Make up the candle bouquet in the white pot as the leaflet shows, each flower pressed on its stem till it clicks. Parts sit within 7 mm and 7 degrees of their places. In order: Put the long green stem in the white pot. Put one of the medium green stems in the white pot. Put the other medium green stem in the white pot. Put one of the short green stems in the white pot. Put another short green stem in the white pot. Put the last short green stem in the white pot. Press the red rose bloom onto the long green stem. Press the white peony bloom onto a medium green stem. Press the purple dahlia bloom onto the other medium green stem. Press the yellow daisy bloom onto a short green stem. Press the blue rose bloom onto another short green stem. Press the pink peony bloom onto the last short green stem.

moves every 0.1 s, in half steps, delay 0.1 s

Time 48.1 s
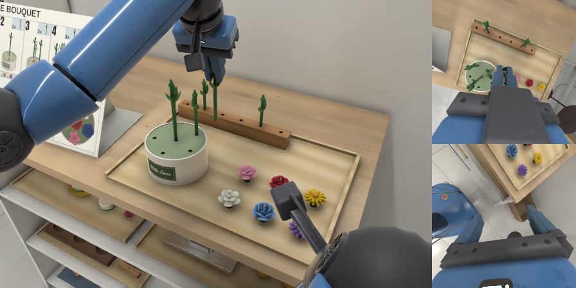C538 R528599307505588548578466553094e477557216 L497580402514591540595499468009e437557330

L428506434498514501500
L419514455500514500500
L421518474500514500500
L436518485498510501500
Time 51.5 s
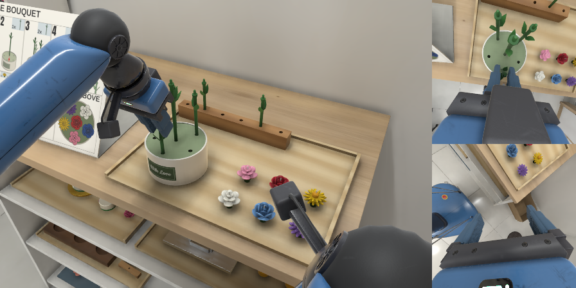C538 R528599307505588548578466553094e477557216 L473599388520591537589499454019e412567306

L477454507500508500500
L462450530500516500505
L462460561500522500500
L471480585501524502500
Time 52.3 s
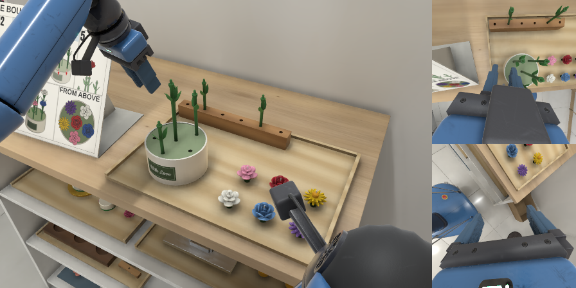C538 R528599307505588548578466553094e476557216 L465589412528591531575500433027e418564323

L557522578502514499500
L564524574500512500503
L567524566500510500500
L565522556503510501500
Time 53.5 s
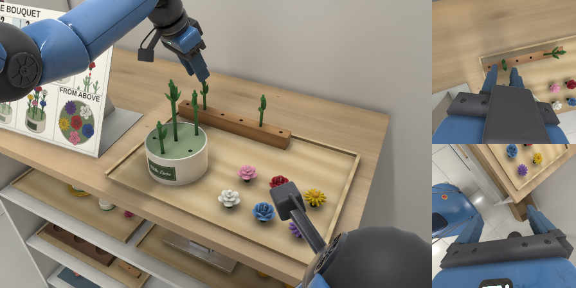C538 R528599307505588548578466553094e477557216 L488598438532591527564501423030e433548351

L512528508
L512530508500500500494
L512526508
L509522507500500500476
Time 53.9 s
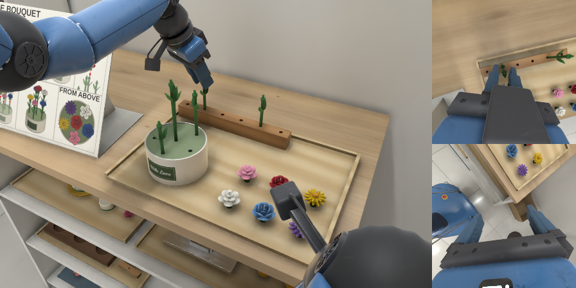C538 R528599307505588548578466553094e477557216 L491604440532591526563500423024e435545354

L506514504
hold
hold
hold
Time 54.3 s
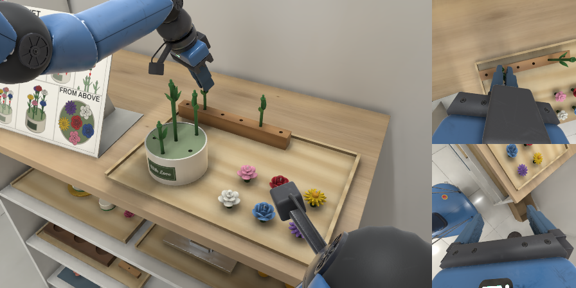C538 R528599307505588548578466553094e477557216 L492606441533591527563500423010e436543355

L499490498
L499472498
L500450500
L497438497
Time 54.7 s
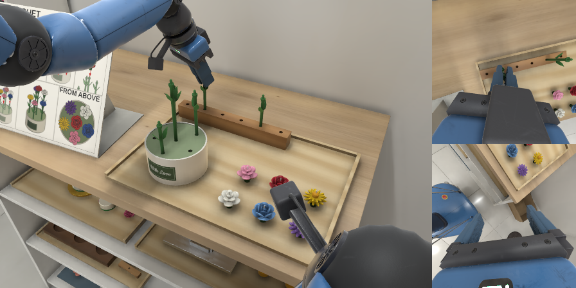C538 R528599307505588548578466553094e477557216 L492602441533591526563500423010e436544355

L487434488500496500500
L471436477500492500500
L456450459500488500500
L443466443502484499500
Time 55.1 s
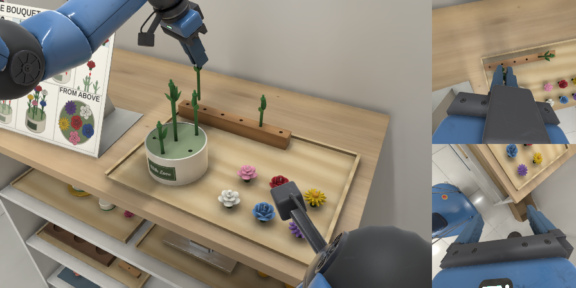C538 R528599307505588548578466553094e477557216 L487588437532591528567500425010e434547352

L438482430502484499500
L440490425500484500500
L447496420500486500500
L454500417500486500500
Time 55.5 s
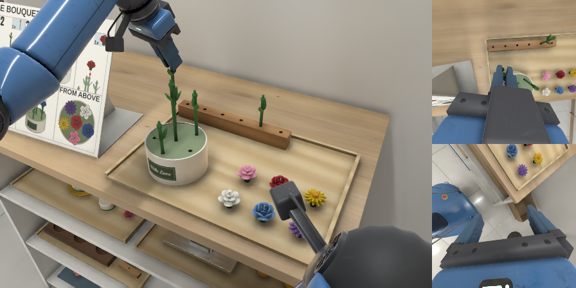C538 R528599307505588548578466553094e477557216 L474584422528590533575501434010e425558337

L467500418500488500500
L480500422500492500500
L487502436500494500500
L494502457500496500500
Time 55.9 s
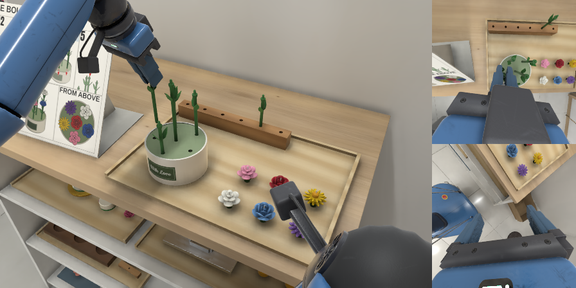C538 R528599307505588548578466553094e477557216 L468584404526590536580501440010e418564321

L498500479
L500500494
hold
hold
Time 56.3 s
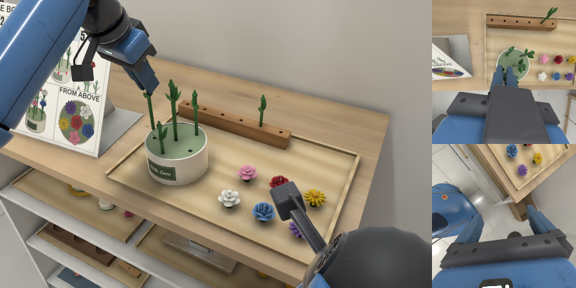C538 R528599307505588548578466553094e477557216 L467584400525590536581501441010e416565316

L499510498498500501500
L499520498496500501500
L499520498
L500514500
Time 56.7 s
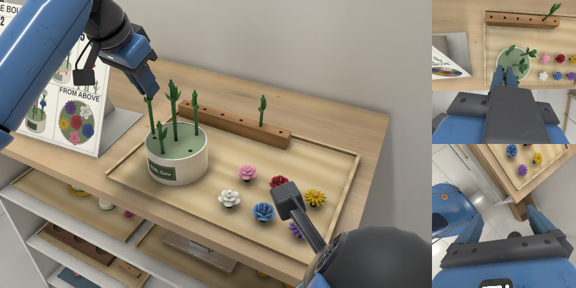C538 R528599307505588548578466553094e477557216 L467587400525590535581500441010e416565316

L500516500
L500520500
L500530500
L498542501499500498500
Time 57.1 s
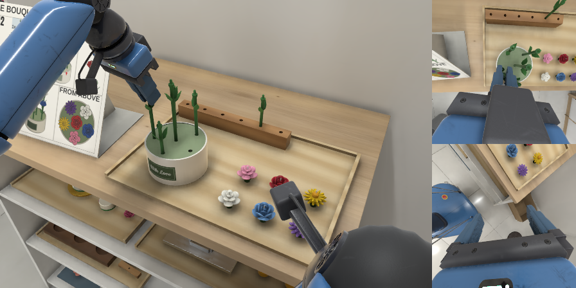C538 R528599307505588548578466553094e477557216 L467591400525590535581500441010e416566315

L498542501
L498532501499500498500
L500516500
hold
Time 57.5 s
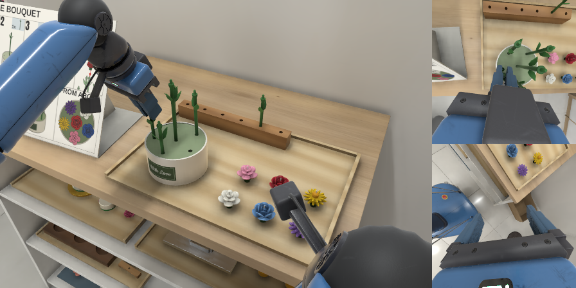C538 R528599307505588548578466553094e477557216 L467599400526590534581499441010e414566313

hold
hold
hold
L500500500500500500510
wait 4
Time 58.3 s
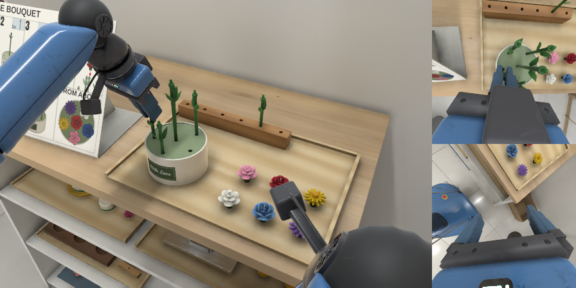C538 R528599307505588548578466553094e477557216 L467599400526590534581499441012e414566313

hold
hold
hold
hold
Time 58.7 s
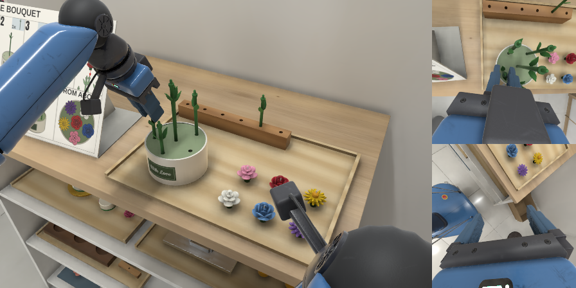C538 R528599307505588548578466553094e477557216 L467599400526590534581499441020e414566313

hold
hold
hold
L495482493
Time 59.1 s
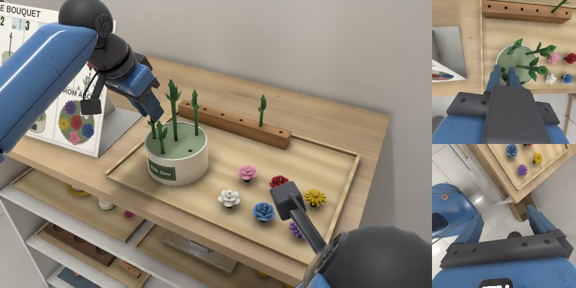C538 R528599307505588548578466553094e477557216 L467599400526590534581499441020e414566313

L493460492
L502442510500498500500
L518432534500498500504
L539440554498498501500
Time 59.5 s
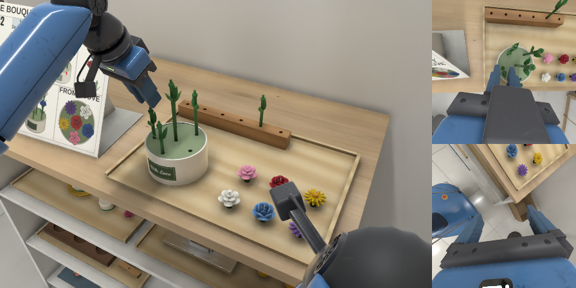C538 R528599307505588548578466553094e477557216 L467589401526590535581499442020e415566315

L558456563499498503507
L579482557501498502500
L592508541
L597522528502498499500
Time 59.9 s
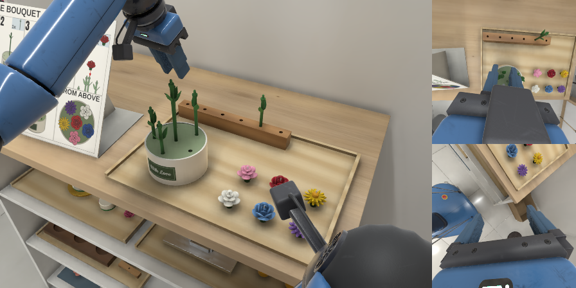C538 R528599307505588548578466553094e477557216 L482583414524591534582500443027e426560330

L598530519502498499503
L596536513500498500500
L595540512
L594540510
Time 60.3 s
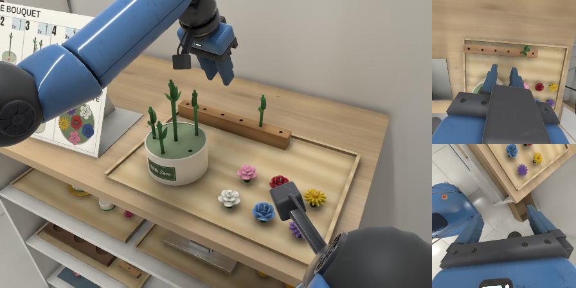C538 R528599307506588548578466553094e477557216 L503589418523591535583500444030e437554338

L587538508
L569530505
L546520503
L522510500
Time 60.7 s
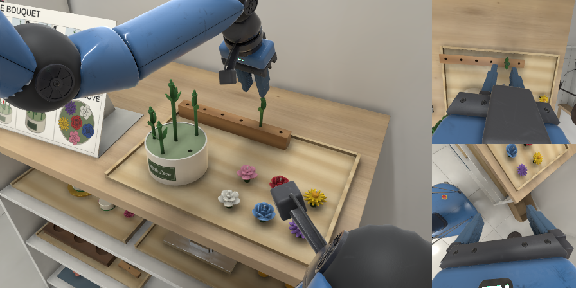C538 R529599307505588548578466553094e477557216 L520597420523591535583500444030e449546343

L506502498
hold
hold
L501510504
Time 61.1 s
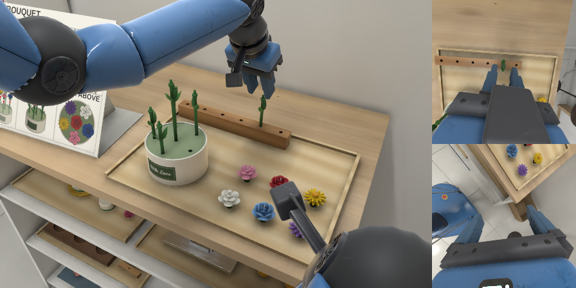C538 R528599307505588548578466553094e477557216 L522598420524591535583500444030e451544344

L506520509502498499496
L507528512
L508530514500500500494
L508526514
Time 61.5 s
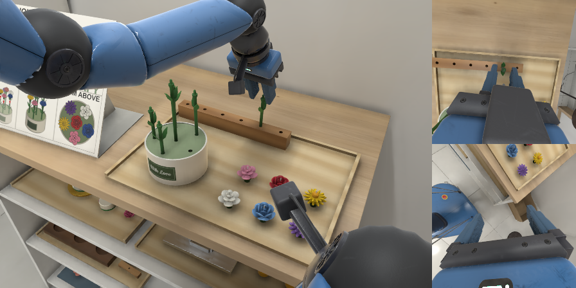C538 R528599307505588548578466553094e477557216 L523603422523590536583500445030e452542345

L506522510500500500473
L502514506
hold
hold
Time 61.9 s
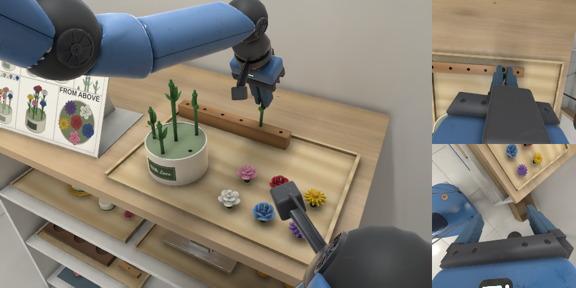C538 R528599307505588548578466553094e477557216 L525606424524590536583500445010e455538348

hold
hold
L499490498
L499472498
L500450500
